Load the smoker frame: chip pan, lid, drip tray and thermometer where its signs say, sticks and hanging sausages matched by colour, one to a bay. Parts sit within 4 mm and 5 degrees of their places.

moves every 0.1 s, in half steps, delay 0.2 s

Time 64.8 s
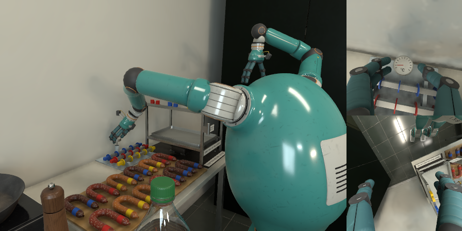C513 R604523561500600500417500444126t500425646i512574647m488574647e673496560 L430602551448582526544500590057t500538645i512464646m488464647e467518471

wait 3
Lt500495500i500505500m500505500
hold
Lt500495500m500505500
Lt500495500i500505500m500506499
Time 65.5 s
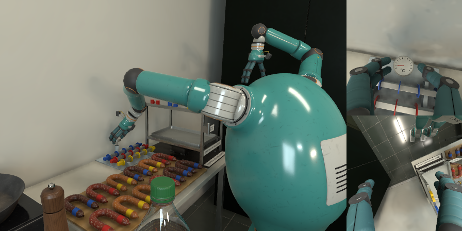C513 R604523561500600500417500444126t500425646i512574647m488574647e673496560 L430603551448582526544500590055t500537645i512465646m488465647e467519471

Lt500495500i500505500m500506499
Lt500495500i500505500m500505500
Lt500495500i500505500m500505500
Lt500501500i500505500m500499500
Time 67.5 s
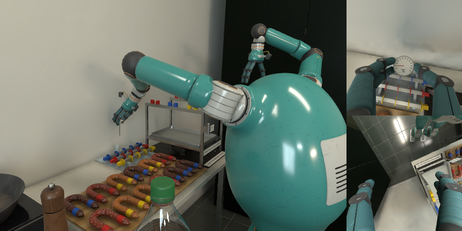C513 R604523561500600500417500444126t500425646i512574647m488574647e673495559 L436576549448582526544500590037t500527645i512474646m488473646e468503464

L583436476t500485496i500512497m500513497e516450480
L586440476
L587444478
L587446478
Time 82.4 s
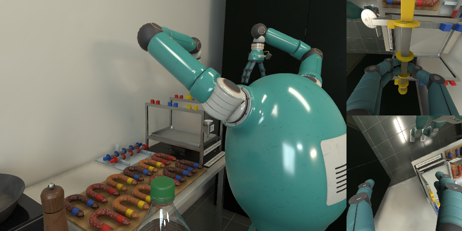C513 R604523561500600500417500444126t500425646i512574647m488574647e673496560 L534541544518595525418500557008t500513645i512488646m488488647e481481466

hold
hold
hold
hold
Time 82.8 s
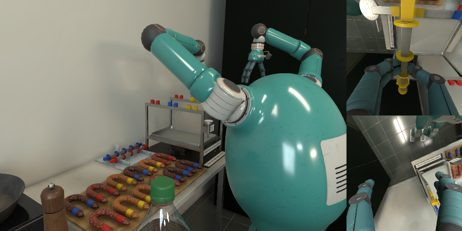C513 R604523561500600500417500444126t500425646i512574647m488574647e673496560 L537543546518595526418500557008t500513645i512488646m488488647e484482470

L497504500500500497500
L496512502500502492500
L497528500500502492500
L499538501t500481491m500517492
L500538500
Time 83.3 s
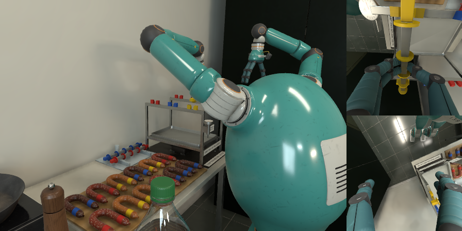C513 R604523561500600500417500444126t500425646i512574647m488574647e673496560 L537544546521594526418502557008t500513645i512488646m488488647e482483470

L500528500
L499520499
L500512500
L499506501
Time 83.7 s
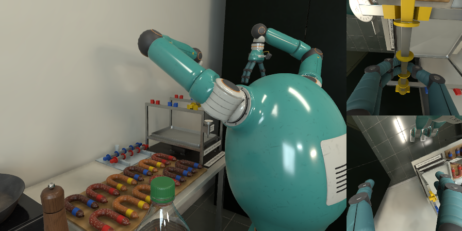C513 R604523561500600500417500444126t500425646i512574647m488574647e673496560 L537551546522594525418504557008t500513645i512488647m488488646e481486471

hold
hold
hold
hold
Lt500490496i500509497m500509497
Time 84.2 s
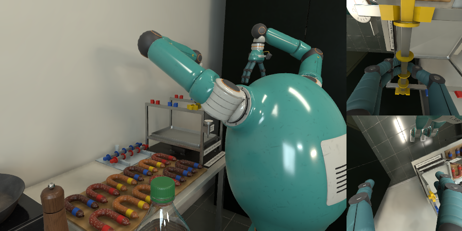C513 R604523561500600500417500444126t500425646i512574647m488574647e673496560 L537553546522594526418504557008t500513645i512488646m488488646e481487471

Lt500501500i500501500m500501500
Lt500502500i500499500m500499500
Lt500503500i500497500m500497500
Lt500503500i500496500m500496500
Lt500505500i500494500m500494500
hold
Lt500503500m500497500
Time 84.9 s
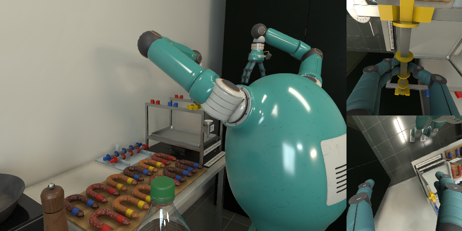C513 R604523561500600500417500444126t500425646i512574647m488574647e673496560 L537553546522594526418504557015t500516645i512484647m488484647e481487471

Li500499500
Lt500501500
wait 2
L500490497t500499500i500501499m500501499
L497478494
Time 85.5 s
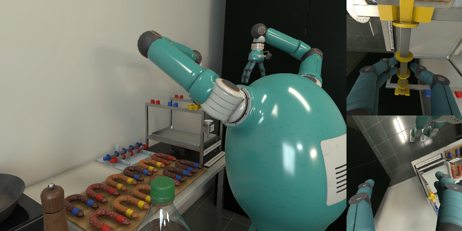C513 R604523561500600500417500444126t500425646i512574647m488574647e673496560 L537553546522594526418504557024t500521645i512480647m488480647e481487471

L494460489i500501500m500501500e499482480
L487446485e499478475
L471438478e492482462
L451442470
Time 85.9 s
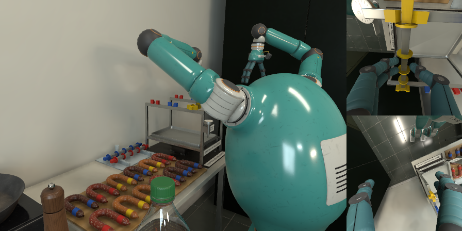C513 R604523561500600500417500444126t500425646i512574647m488574647e673496560 L536548545522594526418504557022t500520645i512481646m488481646e481485469

L425466465
L407496465499498501500
L399522468
L402536473
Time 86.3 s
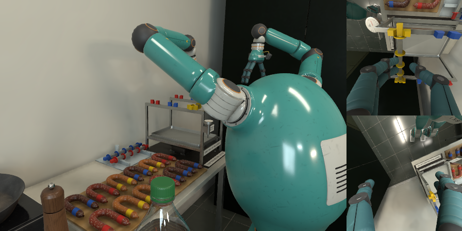C513 R604523561500600500417500444126t500425646i512574647m488574647e673496560 L526537539522594526418503557022t500520645i512481647m488481647e476483459

L406548477499500501500
L409556483500500503500e475530463
L412562488500500503500e479528469
L413566490
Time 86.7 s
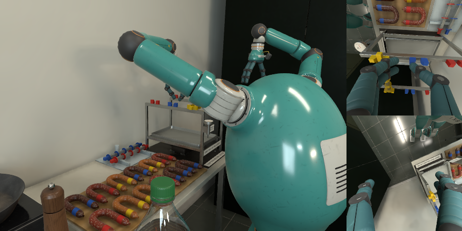C513 R604523561500600500417500444126t500425646i512574647m488574647e673496560 L504544533521594526418503557022t500520645i512481647m488481647e468491447

L415572491
L419570495500500503500
L419574495
L422574495
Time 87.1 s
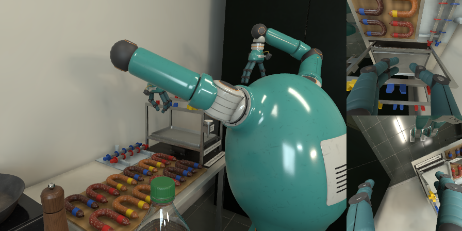C513 R604523561500600500417500444126t500425646i512574647m488574647e673496560 L485559530520594526418502557022t500520645i512481647m488481647e463498442

L423574497
L422576498500498503500
L422576498
L422574498
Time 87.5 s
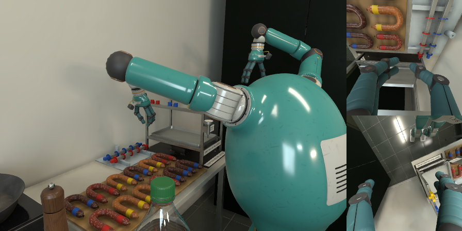C513 R604523561500600500417500444126t500425646i512574647m488574647e673496560 L468575530520595526418502557022t500520645i512481647m488481647e460506441

L425572498e496536521
L431566498
L449548499
L469536498
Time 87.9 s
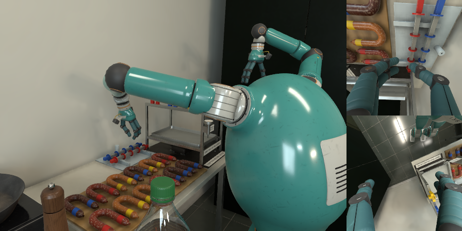C513 R604523561500600500417500444126t500425646i512574647m488574647e673496560 L451591529519595526417501556022t500520645i512481647m488481647e458515445

L484514502
L494502500
hold
hold
